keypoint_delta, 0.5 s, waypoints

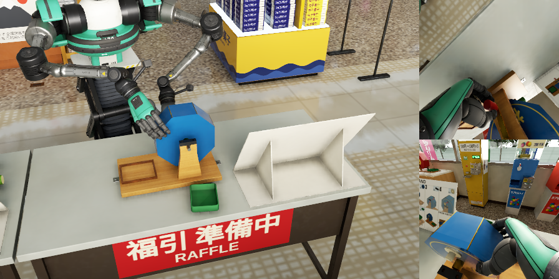R -164 749 1174, 55 82 14, 24 1 -97, 75, tips 15 3 125, 21 93 125, 4 94 125, -13 94 121, -28 89 109. L -130 875 1325, 24 -1 -97, -4 -100 0, 14, tips 15 -31 125, 21 -61 126, 4 -58 125, -13 -53 122, -27 -55 109. Base. Camera 951, -1 57 82, 100 1 0

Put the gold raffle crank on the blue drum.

R500500500504500486496499515t501522500i500487501m500494500r500497500l500500500 L503500494499513501498486501t502483495i499513496m500505498r500499500l500500500
